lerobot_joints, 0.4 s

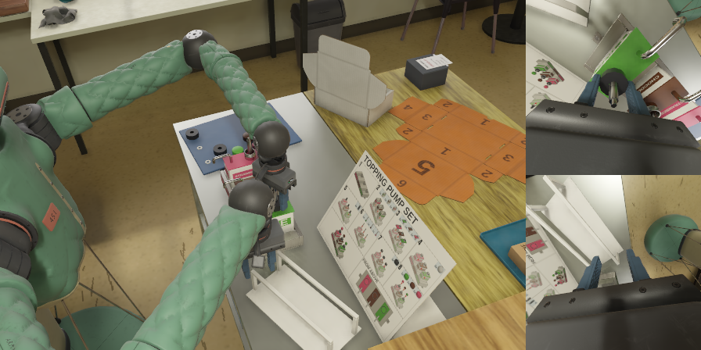R joints 120 61 -108 121 -74 90 -42, 640 -300 201, 0 0 -100, -99 -17 0, 46. L joints 100 25 -93 103 98 -89 -64, 721 -47 141, 1 -1 -100, -61 79 -1, 46. Torso joints 521. Camera 597 -959 1082, 8 73 -68, 99 -16 -6
{"right_j1.pos": 119.6, "right_j2.pos": 61.1, "right_j3.pos": -107.9, "right_j4.pos": 120.8, "right_j5.pos": -74.4, "right_j6.pos": 89.9, "right_j7.pos": -42.1, "right_grip.pos": 42, "left_j1.pos": 100.0, "left_j2.pos": 25.1, "left_j3.pos": -92.9, "left_j4.pos": 103.3, "left_j5.pos": 98.4, "left_j6.pos": -88.7, "left_j7.pos": -64.1, "left_grip.pos": 41, "t1.pos": 520.8}

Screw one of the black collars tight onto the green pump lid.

{"right_j1.pos": 119.6, "right_j2.pos": 61.1, "right_j3.pos": -107.9, "right_j4.pos": 120.8, "right_j5.pos": -74.4, "right_j6.pos": 89.9, "right_j7.pos": -42.1, "right_grip.pos": 42, "left_j1.pos": 98.2, "left_j2.pos": 25.1, "left_j3.pos": -91.0, "left_j4.pos": 103.3, "left_j5.pos": 97.2, "left_j6.pos": -90.3, "left_j7.pos": -115.6, "left_grip.pos": 38, "t1.pos": 521.0}
